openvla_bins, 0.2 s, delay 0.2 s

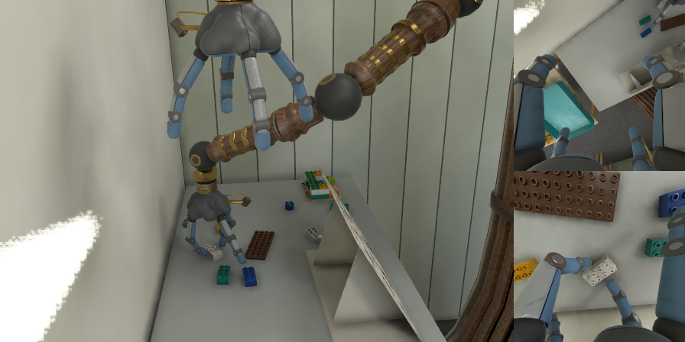R -131 220 1475, 5 93 37, -77 27 -58, 47, tips 0 -34 179, 145 0 158, 0 33 178, -145 0 158. L -24 -83 808, 5 93 37, -29 -34 90, 195, tips 0 110 179, 110 0 179, 0 -110 179, -110 0 179. Camera 769, -5 -93 -37

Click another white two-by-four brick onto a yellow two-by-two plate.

128 128 129 128 128 128 63 128 128 128 128 128 128 128 128 128 128 128 128 128 128 128 128 128 128 255 128 128 128 128 128 128 128 128 128 128 128 128
